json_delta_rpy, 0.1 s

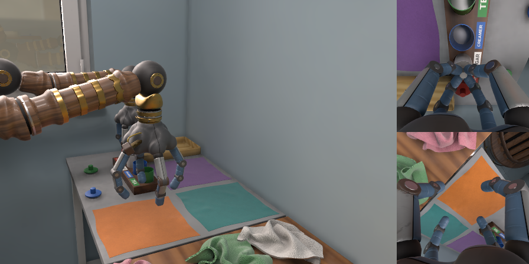R 602 -79 939, 0 0 -100, -14 99 0, 110, tips 0 -65 179, 65 0 178, 0 65 178, -64 0 179. L 628 381 876, 0 0 -100, -60 -80 0, 12, tips 0 17 176, 15 0 175, 0 -15 174, -16 0 175. Base. Camera 447 -871 1341, 32 90 -30, 95 -33 3

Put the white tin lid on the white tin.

{"left": {"position": {"x": 0.3, "y": 0.4, "z": 0.9}, "grip": 0.00}}
